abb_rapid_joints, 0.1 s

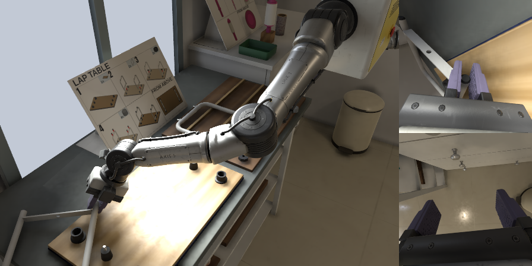R joints -56 41 14 137 -152 55 15, 201 -378 3, 42 6 -91, 14 -99 0, 94. L joints -10 67 7 61 56 -47 113, 363 837 51, 34 42 -84, -60 -59 -54, 15. Torso joints 326. Base. Camera -226 1188 760, 46 -65 -60, -81 -58 1
T_ROB_R: MoveAbsJ [-55.7,40.8,14.1,136.9,-151.9,55.5,15.1], vmax, fine, tool0;
T_ROB_R: g_MoveTo 94.0;
T_ROB_L: MoveAbsJ [-9.6,67.4,7.0,61.1,56.4,-46.5,113.2], vmax, fine, tool0;
T_ROB_L: g_MoveTo 15.5;
Set_torso [326.4];
Set_base [0.0,0.0,0.0];

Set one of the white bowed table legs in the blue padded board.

T_ROB_R: MoveAbsJ [-55.7,40.8,14.0,136.8,-152.0,55.4,15.1], vmax, fine, tool0;
T_ROB_L: MoveAbsJ [-10.7,67.9,5.6,65.2,52.7,-48.0,119.0], vmax, fine, tool0;
T_ROB_L: g_MoveTo 0.0;
Set_torso [327.3];
